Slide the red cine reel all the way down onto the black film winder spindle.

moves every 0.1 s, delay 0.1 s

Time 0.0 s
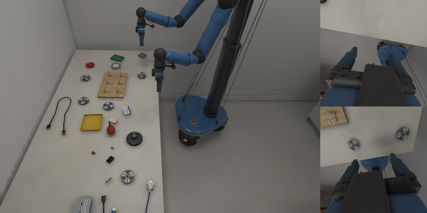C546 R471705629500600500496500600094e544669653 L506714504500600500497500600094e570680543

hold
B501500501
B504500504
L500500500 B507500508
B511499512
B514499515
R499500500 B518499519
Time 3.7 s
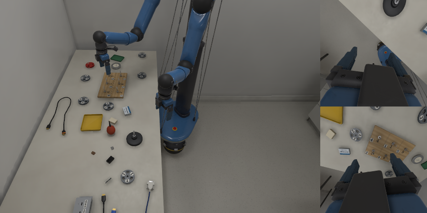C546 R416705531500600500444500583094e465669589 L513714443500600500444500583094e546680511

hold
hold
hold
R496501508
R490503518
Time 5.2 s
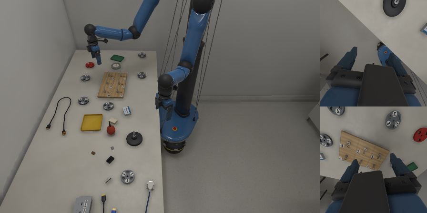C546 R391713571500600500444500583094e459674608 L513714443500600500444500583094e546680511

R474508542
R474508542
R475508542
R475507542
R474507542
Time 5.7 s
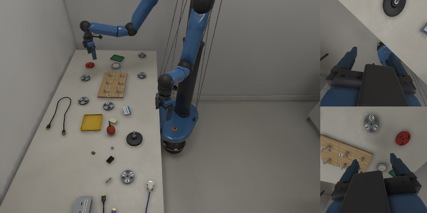C546 R376718594501600500444500583094e452672616 L513714443500600500444500583094e546680511

R474508543
R474508543
R475508541
R477507538
R479505534
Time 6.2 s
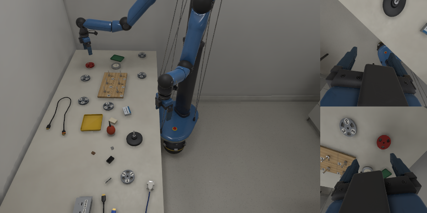C546 R362723617501600500444501583094e442666625 L513714443500600500444500583094e546680511

R484504525
R490502516
R496501508
hold
R500499500
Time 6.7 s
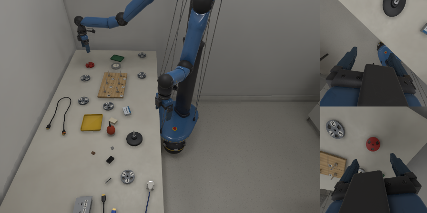C546 R356725628500600500444500583094e435660630 L512714443500600500444500583094e546680511

hold
hold
hold
R500502500 L500501500
R500507500e501508500 L500507500e500507500
R500513499e501516500 L500514500e500515500
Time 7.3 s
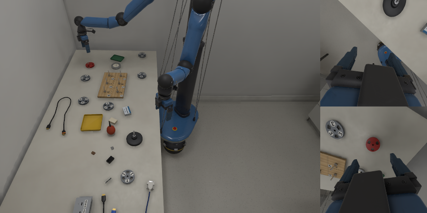C546 R355725628500600500444500583094e435660630 L512714443500600500444500583094e546680511

R501520499e501521500 L500520500e500520500
R500525500e500520500 L500524500e501521501
R500525500e500520500 L500525500e501521501
R500522500e500520500 L500523500e500521501
R500520500e500521500 L501520500e500521500
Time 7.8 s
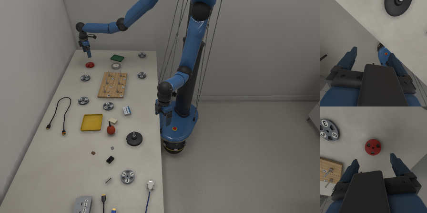C546 R355737627500600500444500583094e435670630 L512727443500600500444500583094e546691511

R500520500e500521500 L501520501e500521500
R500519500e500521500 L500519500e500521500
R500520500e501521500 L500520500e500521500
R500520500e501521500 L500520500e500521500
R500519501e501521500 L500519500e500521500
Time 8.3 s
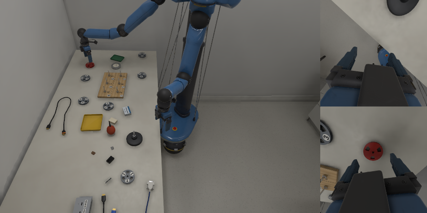C546 R355749627500600500444500583094e435681630 L513738443500600500444500583094e546702511

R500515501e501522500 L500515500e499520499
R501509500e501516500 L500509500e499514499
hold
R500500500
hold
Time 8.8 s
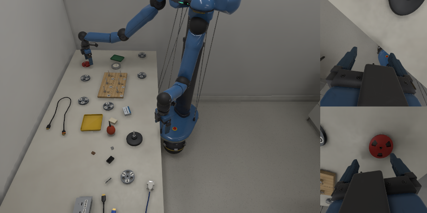C546 R355754627500600500444500583094e435690630 L512744443500600500444500583094e546711511

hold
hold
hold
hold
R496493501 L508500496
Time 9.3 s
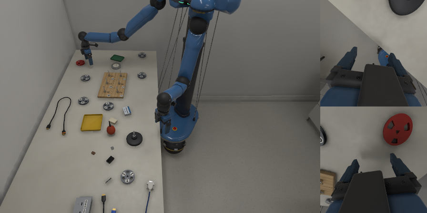C546 R355754627500600500444500583094e435690630 L512744443500600500444500583094e546710511

R490485503 L518500491
R484477505 L528500486
R481472507 L534500484
R480470507 L536500484
R482472506 L534500486
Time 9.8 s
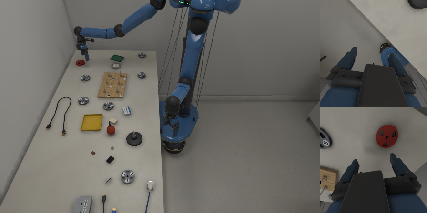C546 R348744630500600500444500583094e429682631 L526744437500600500444500583094e549710509

R486478505 L526499491
R490486503 L518500495
R495494502 L509500497
hold
R500500500
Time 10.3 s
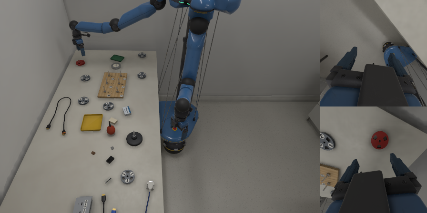C546 R342735632500600500444500583094e422672632 L536744433500600500444500583094e553710507

hold
hold
R501504500e501507500 L501504501e500505500
R501512500e501514500 L501512501e500512500
R500519500e501519500 L500519500e500518500
R499524500e500520500 L499524500e500521501
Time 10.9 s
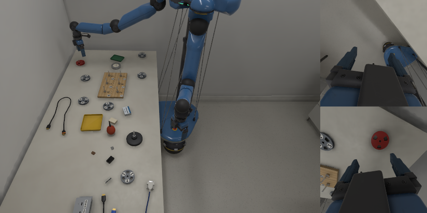C546 R342738632500600500444500583094e422675632 L536746433500600500444500583094e553712507

R499526500e500521500 L500526500e500522501
R500524500e500522500 L500524500e500522501
R500522500e501523500 L500522500e500521500
R500520500e501522500 L500520500e500521500
R500520500e501522500 L500520500e500521500
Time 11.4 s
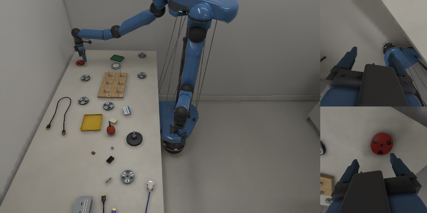C546 R342751632500600500444500583094e422686632 L536760433500600500444500583094e553724507

R500516500e501523500 L500516500e500520499
R500509500e501518500 L500509500e500515498
Re501507500 Le500506499
L501500500
hold
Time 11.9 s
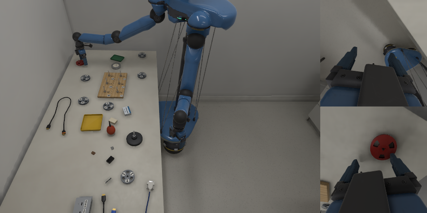C546 R342758631500600500444500583094e422696632 L536767433500600500444500583094e553733507

hold
hold
R497500501499503502500
R494499502498505504500
R492499503498507505500
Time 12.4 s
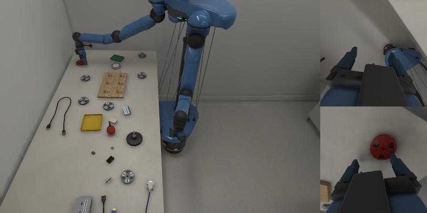C546 R342758632499600500445500584094e422696632 L536767433500600500444500583094e553733507

R490499503497509505500
R488498504497510506500
R488498504497510506500
R489500504497510506500
R489501504497509506500
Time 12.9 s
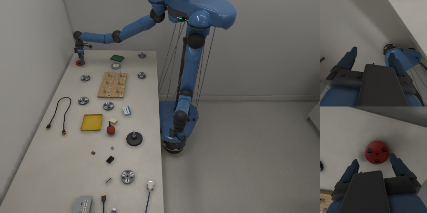C546 R336757633489599495460500591094e423696634 L536767433500600500444500583094e553733507

R491505503498506504500
R493510502499503502500
R496513501
R499512500
R500506500
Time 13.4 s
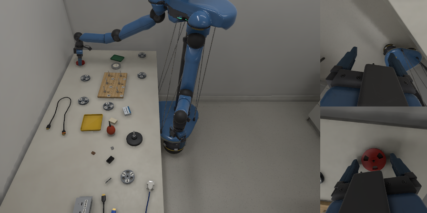C546 R332762635482598494469500595094e421694635 L536767433500600500444500583094e553733507

hold
hold
R501500500500501500460
R500500500500501500460
R500500500500500500460
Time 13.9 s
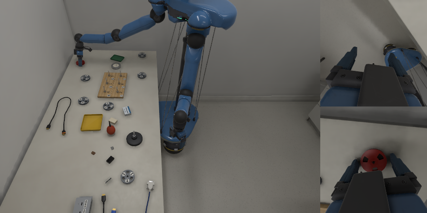C546 R332763635482598494470500595094e421694635 L536767433500600500444500583094e553733507

hold
R500500500500500500460
R500500500500500500490
R500500500500500500490
R500500500500500500490
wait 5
R500491500
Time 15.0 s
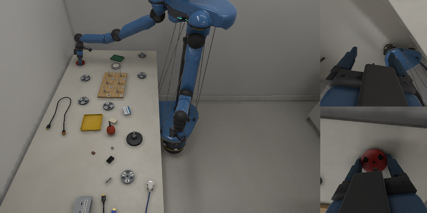C546 R331763635482598494469500595074e421694635 L536767433500600500444500583094e553733507

R500480500
R501468500
R502459499
R503454495
R506455489
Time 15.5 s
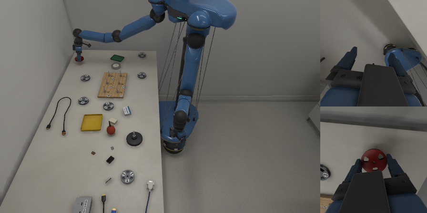C546 R332750634481598494469500595074e422696635 L536767433500600500444500583094e553733507

R511464481
R514476475
R512487477
R509495483
R504499491
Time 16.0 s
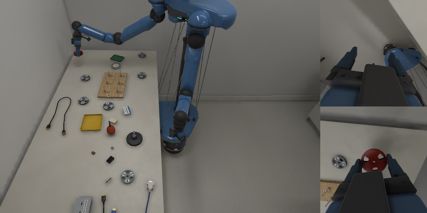C546 R337733625481598494469500595074e424699630 L536767433500600500444500583094e553733507

hold
hold
hold
hold
B500504501
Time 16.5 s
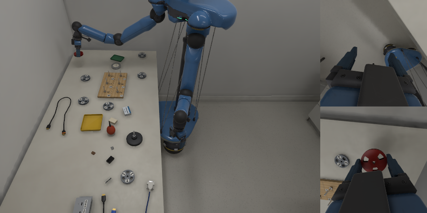C546 R338733622482598494469500595074e425700629 L536767433500600500444500583094e553733507

B499510504
B498517506
B498524508
B497531510
B496537513
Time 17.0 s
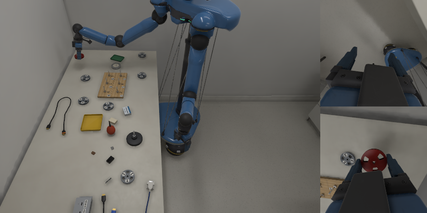C546 R343734612482598493467501595074e429700622 L545766426500600500442500581094e559733502

B496543515
B496548516
B495552518
B494555520
B494558520
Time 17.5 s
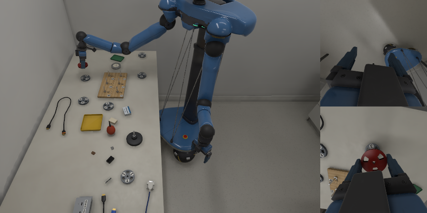C546 R359734579482598492462500592074e444700596 L572767407500600500437500578094e581733484

B494560521
B493562522
R501499500 B493563522
B494563521
B494561521
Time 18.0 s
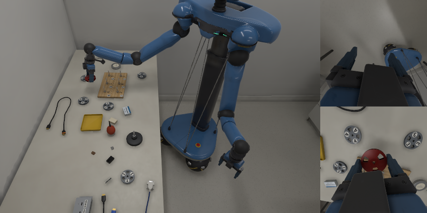C546 R385733538483598491454500589074e467700562 L611767384500600500431500572094e612733462

B494559520
B494556520
B495553519
B495549517
B496544515
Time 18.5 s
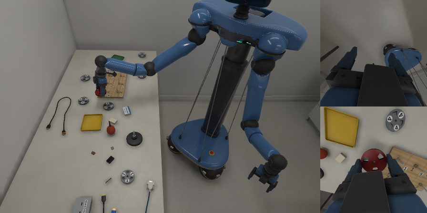C546 R410733502484598490448500585074e491700532 L648767365500600500426500567094e644733443

B496538513
B497532511
B498526509
B499519507
B499512504
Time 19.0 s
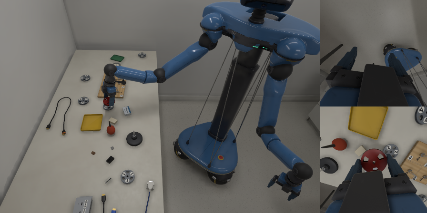C546 R427733482484598489444500583074e507700514 L670767356500600500423500563094e664733433

B499505502
hold
hold
hold
hold
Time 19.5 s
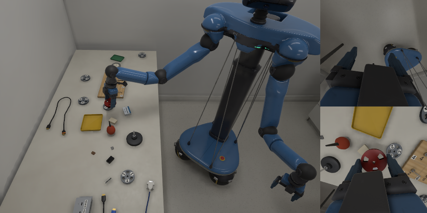C546 R428733481484598489443500582074e510700512 L672767355500600500422500563094e667733431

hold
R509499494
R519500488
R529501480500501500500
R536501473
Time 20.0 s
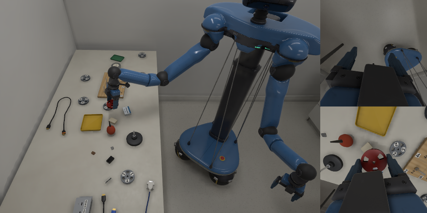C546 R434733477484598489444500583074e512703510 L672767355500600500422500563094e667733431

R539501467500501500500
R538501463
R534502460500501499500
R530503457500501499500
R524505453500501500500
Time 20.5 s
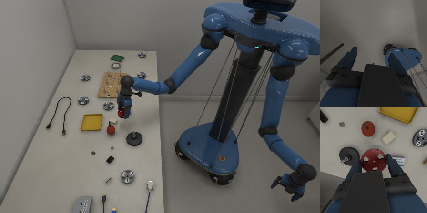C546 R454734457484598489445500584074e524712502 L672767355500600500422500563094e667733431

R519505451500501500500
R512505453
R506504457
R503503467499501500500
R501502478
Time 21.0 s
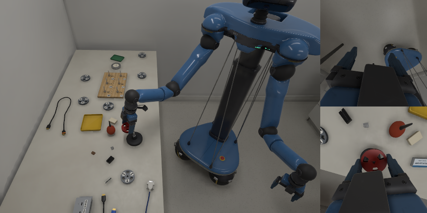C546 R462737432484598490447500585074e528707489 L672767355500600500422500563094e667733431

R499501488
R499500494
hold
hold
hold
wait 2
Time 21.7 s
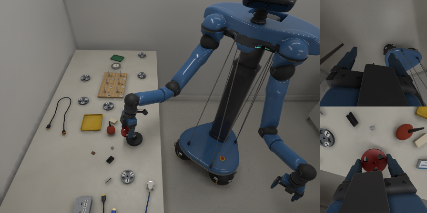C546 R462738427484598490447500585074e527703486 L672767355500600500422500563094e667733431

hold
R507500505
R514500509
R517501511
R517503511
R512506508
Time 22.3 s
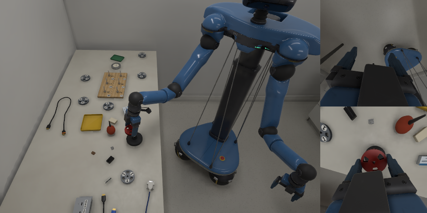C546 R468738431484598489447500585074e531708488 L672767355500600500422500563094e667733431

R506507503
R502507501
R501508500
R500507500
R500506500
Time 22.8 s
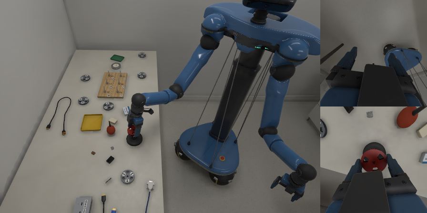C546 R470742432484598490447500585074e533712490 L672767355500600500422500563094e667733431

hold
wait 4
R500499501
hold
hold
R500504501
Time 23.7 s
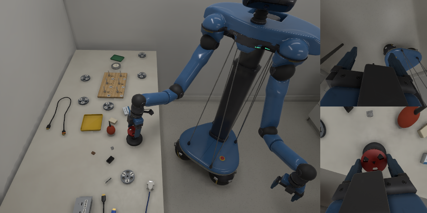C546 R470743432484598489447500585074e534713491 L672767355500600500422500563094e667733431

R500509501501499500500
R500512501
R500512501500499500500
R500512501
R500511501
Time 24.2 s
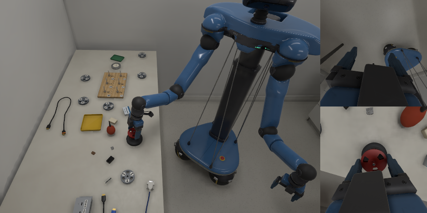C546 R470748432484598490446500584074e535714491 L672767355500600500422500563094e667733431

R500509501500501500500
R500506501500504500500
R500503501500508500500
R500502501500510500500
R500502502500511500500
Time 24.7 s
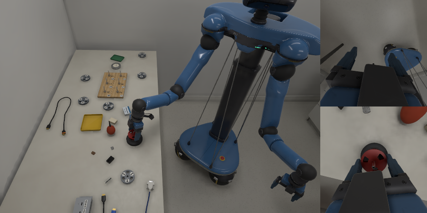C546 R470752432483598491453500588074e535715492 L672767355500600500422500563094e667733431

R500501501500510500500
R500502501500504500500
R500503501500499500500
R500504501500497500500
R500504501500497500500
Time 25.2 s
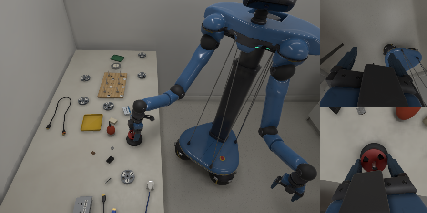C546 R470752433482598492460500592074e536715491 L672767355500600500422500563094e667733431

hold
hold
R500501501501499499520
hold
R500501501500500500500
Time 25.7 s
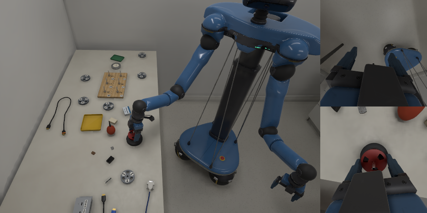C546 R470753432483598492458500591074e536715491 L672767355500600500422500563094e667733431

hold
hold
hold
R500498500
R500493500
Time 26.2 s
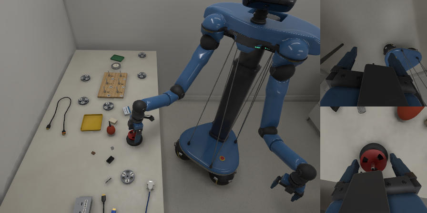C546 R470753433482598492458500591094e536715492 L672767355500600500422500563094e667733431

R500487500
R500480500
R500474500
R501466500497500503500
R502462502494500506500
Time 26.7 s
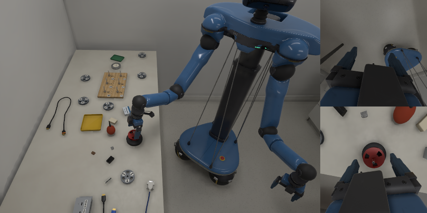C546 R470743433482598491458500591094e534713490 L672767355500600500422500563094e667733431

R506465506494500507500
R510473509495500507500
R510482509496500505500
R508490508497500503500
R504496504
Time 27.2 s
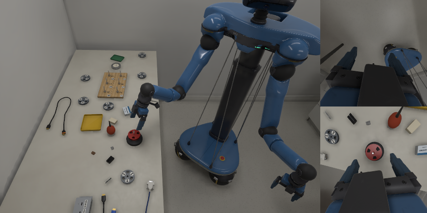C546 R474728436471594481457505590094e538717493 L672767355500600500422500563094e667733431

hold
R500499500
hold
hold
R500500500
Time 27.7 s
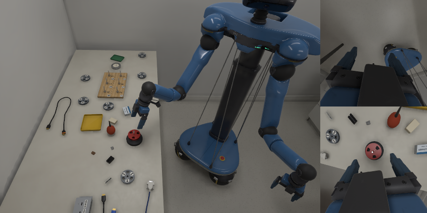C546 R475727437470593481457505590094e539718494 L672767355500600500422500563094e667733431

hold
hold
hold
hold
hold
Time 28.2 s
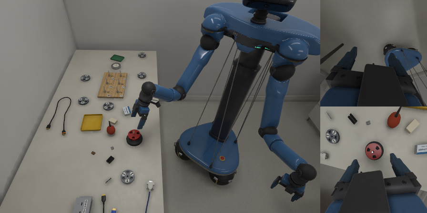C546 R475727437470593481457505590094e539718494 L672767355500600500422500563094e667733431

hold
